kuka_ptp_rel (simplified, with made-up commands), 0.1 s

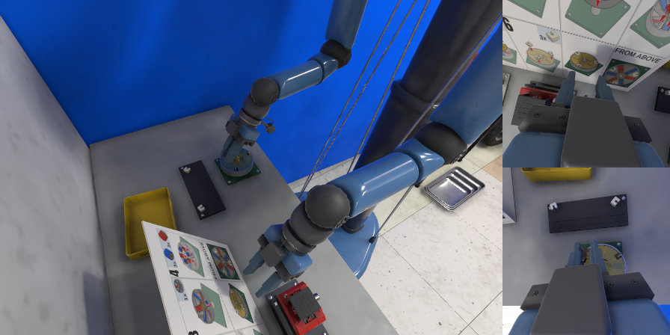R joints -16 -7 102 -7 -61 12, 507 -114 104, 57 6 -82, 10 -99 0, 17. L joints 5 3 94 0 -59 0, 591 261 125, 61 6 -79, 9 -100 -1, 40. Torso joints 845. Base. Camera 681 405 681, -29 -58 -76, -90 43 1

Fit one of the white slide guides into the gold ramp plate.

R: PTP_REL {A1 -0.38, A2 -3.12, A3 2.46, A4 -1.05, A5 0.40, A6 2.04}
R: GRIP(8.1)
